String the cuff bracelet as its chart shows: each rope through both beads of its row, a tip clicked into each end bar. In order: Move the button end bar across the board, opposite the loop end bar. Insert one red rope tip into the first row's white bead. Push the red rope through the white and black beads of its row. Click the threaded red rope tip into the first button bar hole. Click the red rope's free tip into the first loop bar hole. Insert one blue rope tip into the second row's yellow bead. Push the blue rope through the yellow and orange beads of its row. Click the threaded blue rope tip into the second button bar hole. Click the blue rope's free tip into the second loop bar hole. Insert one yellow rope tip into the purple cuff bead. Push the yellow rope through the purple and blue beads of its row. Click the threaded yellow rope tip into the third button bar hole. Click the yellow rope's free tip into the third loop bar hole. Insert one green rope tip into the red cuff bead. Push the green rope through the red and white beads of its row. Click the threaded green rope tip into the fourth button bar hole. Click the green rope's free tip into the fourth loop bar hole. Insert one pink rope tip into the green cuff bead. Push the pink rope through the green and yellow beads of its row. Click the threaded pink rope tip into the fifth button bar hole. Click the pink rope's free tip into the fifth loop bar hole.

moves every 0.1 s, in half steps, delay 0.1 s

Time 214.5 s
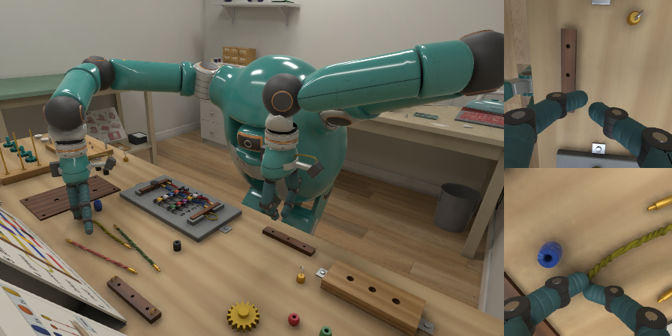C524 R406604406503600494543493410043t500492641i512602630m488503642e390537483 L515584386504600505439506421048t500509645i512491646m488397628e586510377

hold
hold
hold
hold
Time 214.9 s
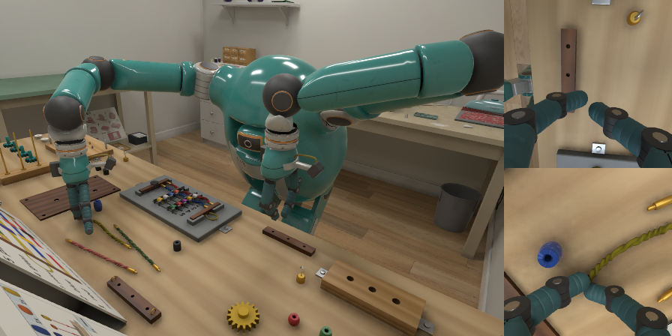C524 R406604406503600494543493410043t500493641i512602630m488503642e390537483 L515584386504600505439506421048t500509645i512491646m488397628e586510377

Rt500505499m500494496
Rt500516493m500488492
hold
Rt500514493m500486491
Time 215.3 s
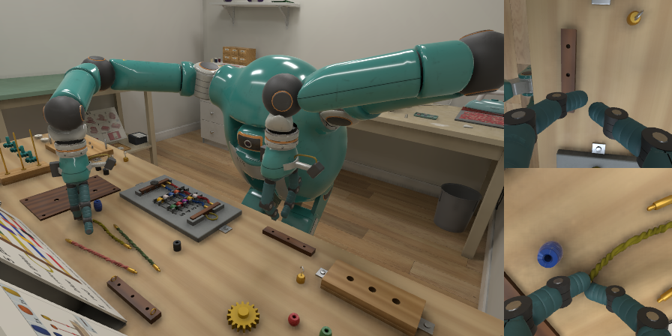C524 R406604406503600494543493410041t500496641i512602630m488505643e390537483 L515584386504600505439506421048t500509645i512491646m488397628e586510377

Rt500511494m500485490
Rm500484490
hold
hold
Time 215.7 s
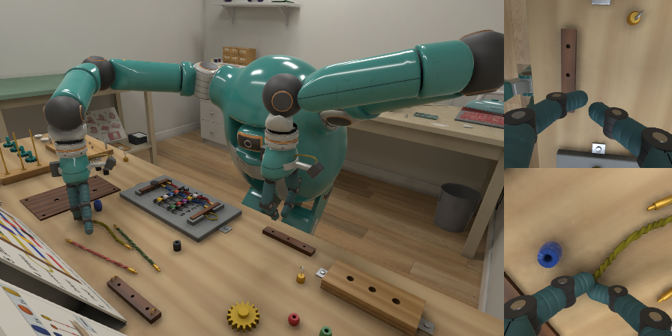C524 R406604406503600494543493410040t500497641i512602630m488506643e390537483 L515584386504600505439506421048t500509645i512491646m488397628e586510377

hold
hold
R500496500
R500490500
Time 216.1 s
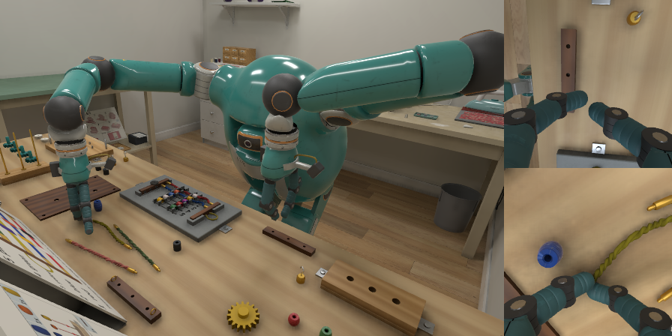C524 R406604406503600494543493410040t500497641i512602630m488506643e390536483 L515584386504600505439506421048t500509645i512491646m488397628e586510377

R501478499
R503468497
R504454499500502500500
R506442497500504500500e504466502
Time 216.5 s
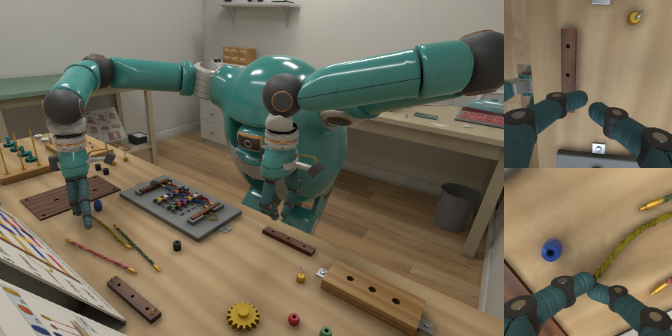C524 R407598406503600494543493410040t500497641i512602630m488506643e390534483 L515584386504600505439506421048t500509645i512491646m488397628e586510377

R506426495500504500500
R507416493500506500500
R512406492500506500500
R514400492500506500500
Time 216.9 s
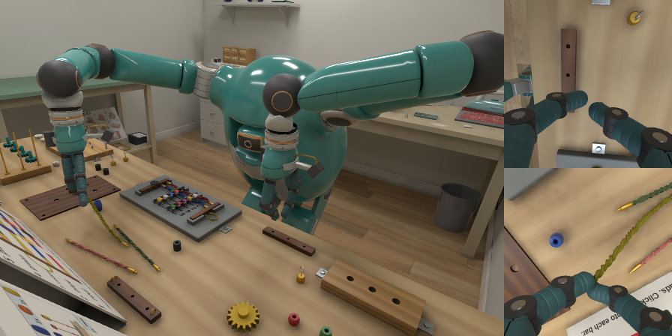C524 R408582405503600493540493408040t500497641i512602630m488506643e392525482 L515584386504600505439506421048t500509645i512491646m488397628e586510377

R522402485500508500500e523454481
R529412478500510500500e529454473
R539424471501512501500
R546438467500514500500
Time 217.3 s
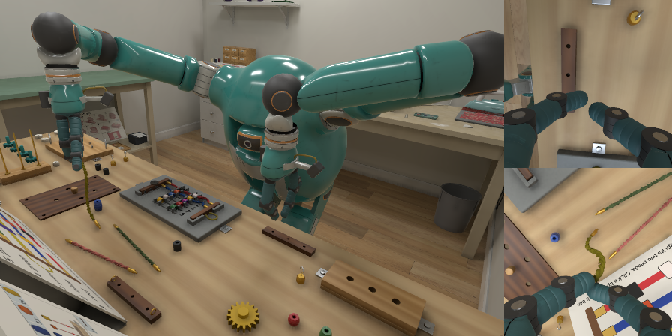C524 R414561401502600493534493406040t500497641i512602630m488506643e398516476 L515584386504600505439506421048t500509645i512491646m488397628e586510377

R556454461500516500500
R562468458500516500500
R566488454500514500500
R565506455500514500500e547490453
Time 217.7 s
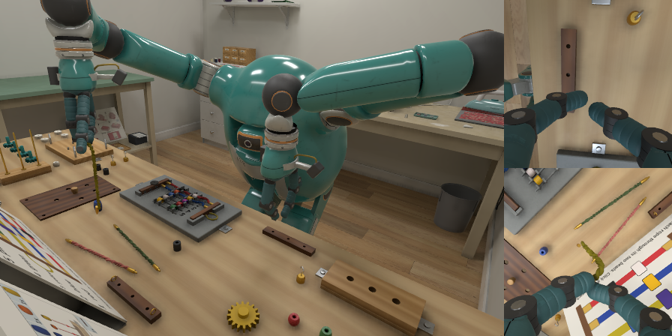C524 R426552393501600493523493403040t500497641i512602630m488506643e408512465 L515584386504600505439506421048t500509645i512491646m488397628e586510377

R562522461500512500500
R556530469499508501500
R546540479499506501500
R540546490
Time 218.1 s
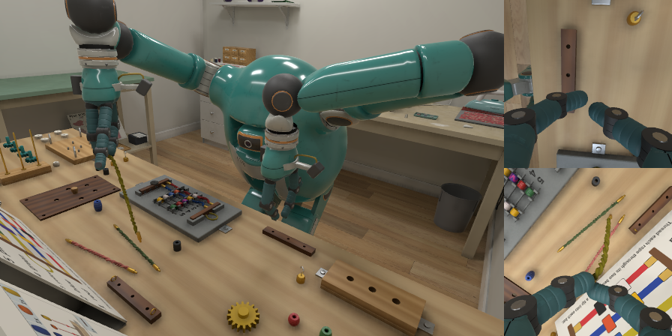C524 R439557385500600493515493401040t500497641i512602630m488506643e415513458 L515584386504600505439506421048t500509645i512491646m488397628e586510377

R534550504499502499500
R532552514
R530554524
R532556533e481516509
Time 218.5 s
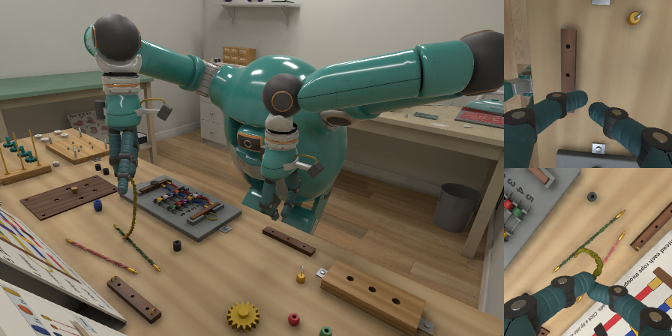C524 R447568386500600493513493401040t500497641i512602630m488506643e413518458 L515584386504600505439506421048t500509645i512491646m488397628e586510377

R533556541e480512514
R537554545e481514512
R538550546500500497500e481516512
R540548548499498496500e484516509
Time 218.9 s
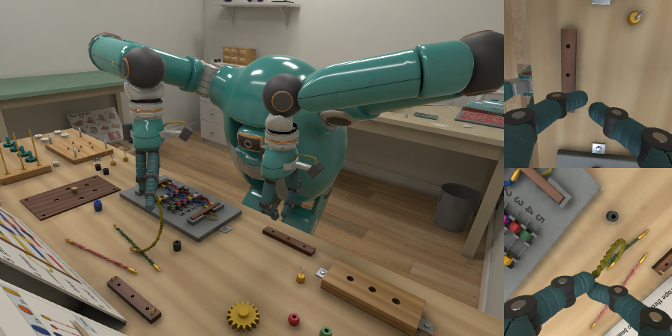C524 R454580395501600493513493401040t500497641i512602630m488506643e409521460 L515584386504600505439506421048t500509645i512491646m488397628e586510377

R539544551497498494500e483512514
R539542551497500494500e484512512
R537538548497498491500e481522512
R531532542496496490500e484520512
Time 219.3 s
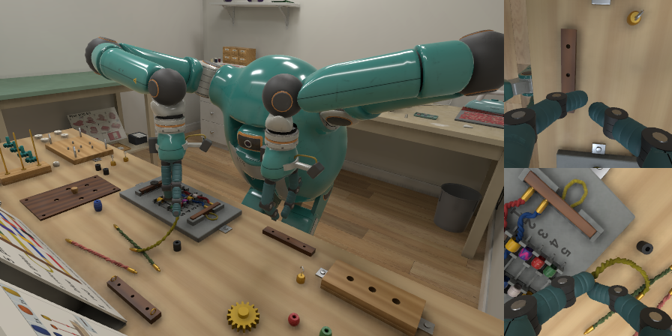C524 R463590406504599491514490401040t500497641i512602630m488506643e405524463 L515584386504600505439506421048t500509645i512491646m488397628e586509377

R526530539498498489500
R522524532498498489500
R518516525498498489500
R514516520499498490500
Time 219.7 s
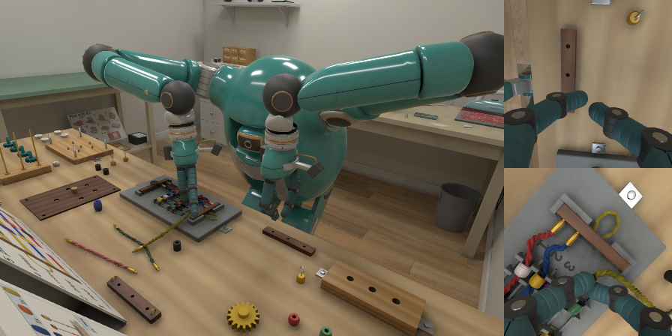C524 R469596414513598488515486402040t500497641i512602630m488506643e402528466 L515584386504600505439506421048t500509645i512491646m488397628e586510377

R507512513500498492500
R503508506502498493500
R500504503
hold
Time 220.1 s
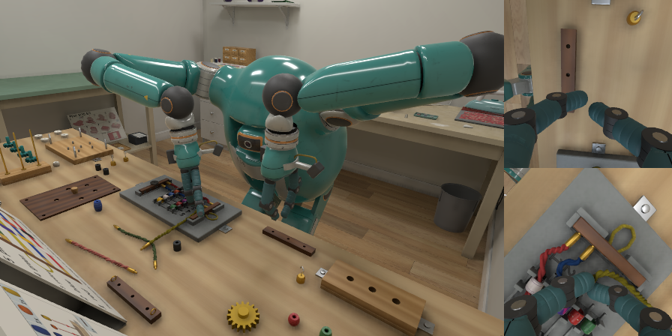C524 R470598416519598489515486402040t500497641i512602630m488506643e400531468 L515584386504600505439506421048t500509645i512491646m488397628e586510377

hold
hold
hold
hold
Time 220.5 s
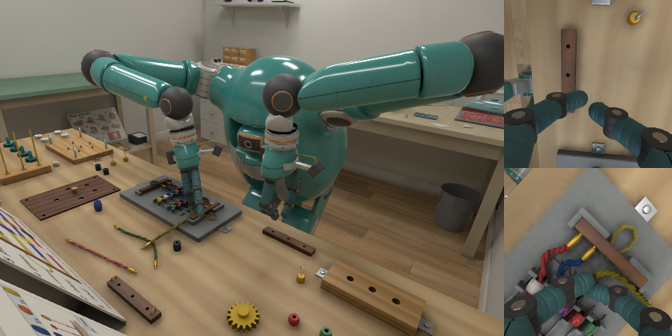C524 R470598417519598489515486402040t500497641i512602630m488506643e400531468 L515584386504600505439506421048t500509645i512491646m488397628e586510377

hold
hold
hold
hold
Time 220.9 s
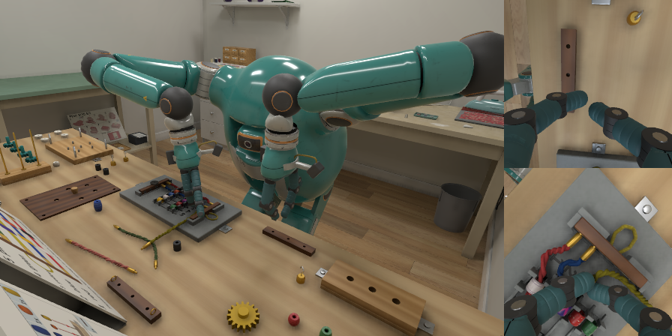C524 R470598416519598489515486402040t500497641i512602630m488506643e400531468 L515584386504600505439506421048t500509645i512491646m488397628e586510377

hold
hold
hold
hold
